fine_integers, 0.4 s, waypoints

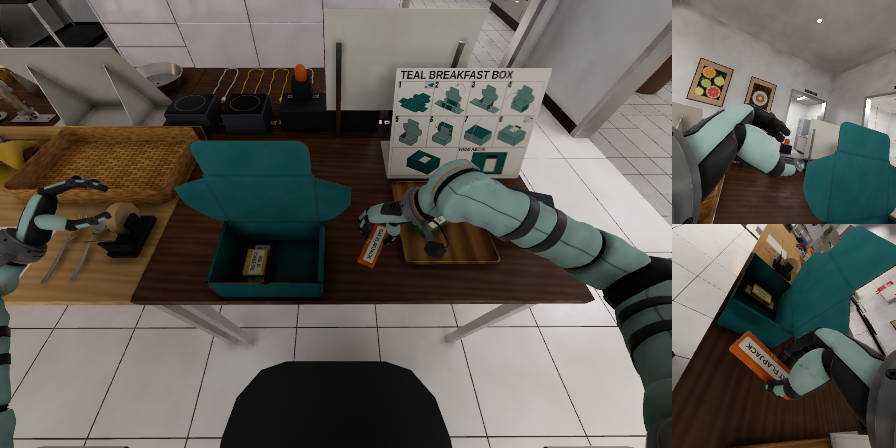R 414 -85 907, 0 0 -100, 43 90 0, 29, tips 13 19 105, 17 59 106, 3 60 105. L 418 414 1018, 36 -91 -20, -81 -20 -55, 37, tips 13 -14 104, 18 -64 105, 4 -64 105. Base. Head 0 47. Camera 139 1 1350, 57 0 -82, 0 -100 0
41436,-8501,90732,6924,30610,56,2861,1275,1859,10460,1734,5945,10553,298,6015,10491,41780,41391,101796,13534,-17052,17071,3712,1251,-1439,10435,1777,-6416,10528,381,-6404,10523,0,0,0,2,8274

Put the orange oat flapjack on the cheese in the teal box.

42197,7252,90747,-42,31383,23,1373,1468,4006,9878,1692,4453,10162,327,5359,10313,41777,41462,101766,13527,-17051,17073,3742,1266,-1418,10437,1770,-6374,10531,380,-6421,10528,11,-24,0,4,8273
